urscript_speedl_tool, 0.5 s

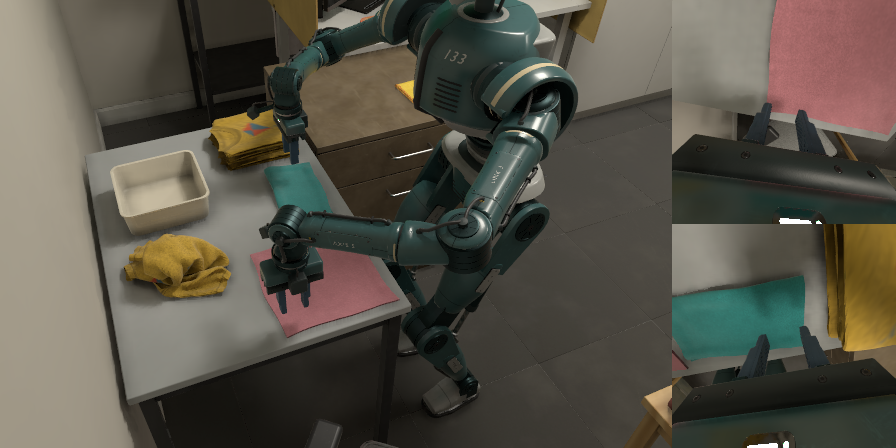R -117 914 1252, 0 100 1, -39 -1 92, 43. L -85 925 767, -1 100 0, 93 1 37, 35. Base. Camera 988, 0 68 73, 100 0 0

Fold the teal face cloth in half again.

speedl(in_tool([-0.001, 0.004, 0.033, 0.00, 0.00, 0.05]), a=5) # right
rq_move(154) # right
speedl(in_tool([0.000, 0.000, 0.000, 0.00, 0.00, 0.00]), a=5) # left
rq_move(175) # left
set_base([0.000, 0.000, 0.000])
